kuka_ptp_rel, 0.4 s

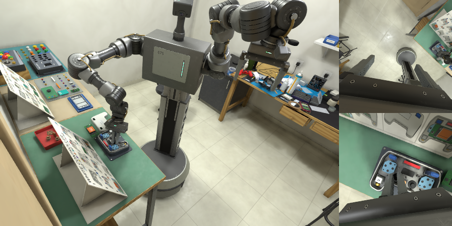R joints 87 21 -115 114 -64 -32 -10, 494 -142 47, 34 5 -94, 15 -99 0, 11. L joints 146 -6 141 61 -80 115 70, 481 412 617, 0 0 -100, 0 -100 0, 110. Torso joints 812. Camera 1126 328 914, -74 -21 -63, -37 92 12

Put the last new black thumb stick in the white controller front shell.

R: PTP_REL {A1 0.00, A2 0.03, A3 -0.04, A4 0.16, A5 -0.08, A6 -0.11, A7 0.13}
R: GRIP(14.6)
